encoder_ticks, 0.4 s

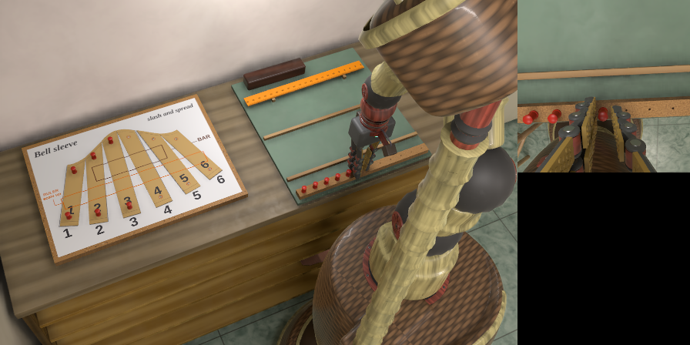R joints 31 -13 45 124 1 23 -14, 300 -159 49, 1 0 -100, -30 -95 0, 19. Torso joints 31. Base. Camera -182 636 1291, 42 -39 -82, -66 -75 3
2399,1905,2560,3459,2055,2311,1887,19,31,0,0,2048

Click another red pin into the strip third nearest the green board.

2400,1906,2561,3458,2054,2310,1887,0,31,0,0,2048
